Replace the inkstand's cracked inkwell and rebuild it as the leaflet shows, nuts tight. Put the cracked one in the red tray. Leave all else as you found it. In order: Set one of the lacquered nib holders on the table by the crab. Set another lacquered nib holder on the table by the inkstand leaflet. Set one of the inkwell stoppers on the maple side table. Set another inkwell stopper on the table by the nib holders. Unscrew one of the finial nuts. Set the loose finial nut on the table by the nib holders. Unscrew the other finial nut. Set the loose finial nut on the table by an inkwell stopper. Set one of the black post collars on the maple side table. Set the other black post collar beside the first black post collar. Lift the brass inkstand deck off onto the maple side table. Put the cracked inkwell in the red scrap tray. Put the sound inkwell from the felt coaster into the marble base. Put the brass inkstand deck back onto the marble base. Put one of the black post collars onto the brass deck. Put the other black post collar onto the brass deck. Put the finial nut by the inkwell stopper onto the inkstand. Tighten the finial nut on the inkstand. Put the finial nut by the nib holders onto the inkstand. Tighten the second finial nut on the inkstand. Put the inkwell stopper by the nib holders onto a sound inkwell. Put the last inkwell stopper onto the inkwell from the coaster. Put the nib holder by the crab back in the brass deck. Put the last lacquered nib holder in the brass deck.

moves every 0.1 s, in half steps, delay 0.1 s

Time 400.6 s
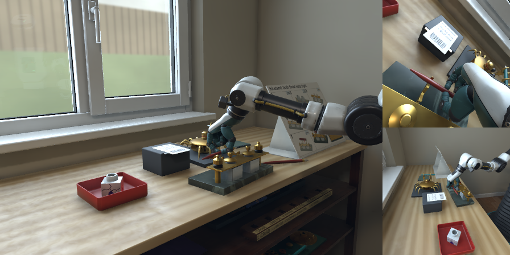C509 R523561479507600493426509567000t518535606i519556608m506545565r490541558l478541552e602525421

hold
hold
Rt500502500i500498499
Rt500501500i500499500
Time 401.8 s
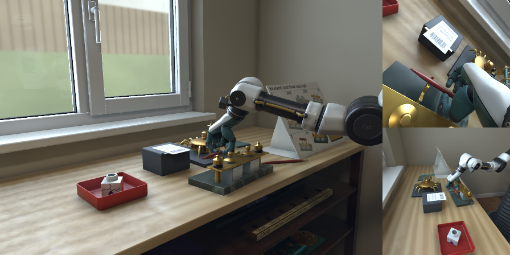C509 R523562479507600493426509567007t518531606i518563608m506544570r490541560l478540554e602525421

R514448505502504499500m500500503r500499505
R537450513502510501500r500500502
R563460527502518501500m500500501r500500502l501500502
R584468536502522501500
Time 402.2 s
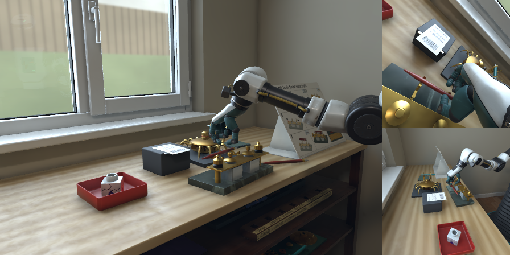C509 R527553481506600494429508570011t518529606i518565608m506544574r490540565l478540557e604525422

R596474543502524501500
R600478544502526501500l500499501
R600480544502526501500
R599482540502526501500
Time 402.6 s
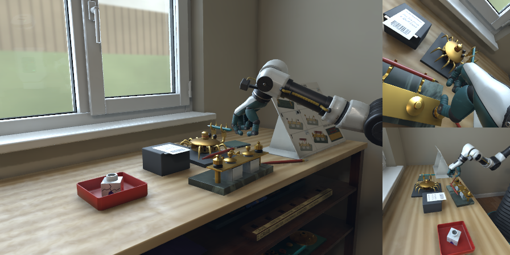C509 R546549490503600495442506581011t518529606i518565608m506544574r490540566l478540559e619528430

R600486542502524499500
R600490542502524501500l501500500
R598500543502524501500
R598514543504526501500
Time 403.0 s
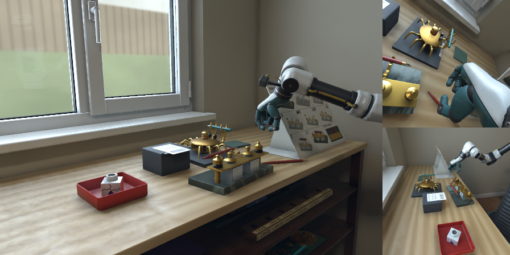C509 R565547499502600497457503590011t518529606i518565608m506544574r490540566l478539559e641524441

R584536536502526501500
R562566525502526501500
R537584515502524501500
R518586504502520499500
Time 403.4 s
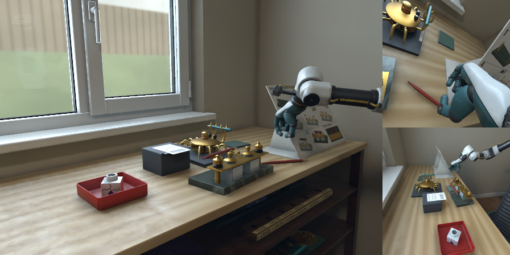C509 R580557506500600499473501596011t518529606i518565608m506544574r490540566l479539559e659517447

R506562498502514499500
R501530496502508499500
R499504498
hold
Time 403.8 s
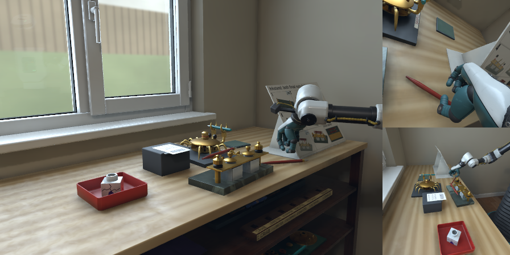C509 R582568506500600499482501598011t518529606i518565608m506544574r490540566l479539559e656524440

hold
R498522494
R498544492
R498554492
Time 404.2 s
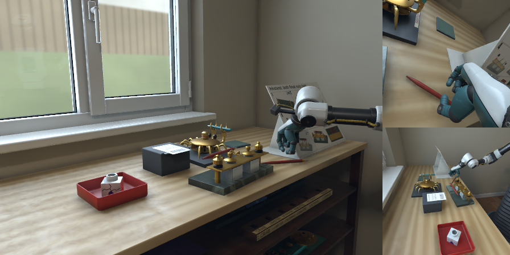C509 R582571506500600499482501598011t518529606i518565608m506544574r490540566l479539559e656525439

R499540496
R499524496
R501508498
hold
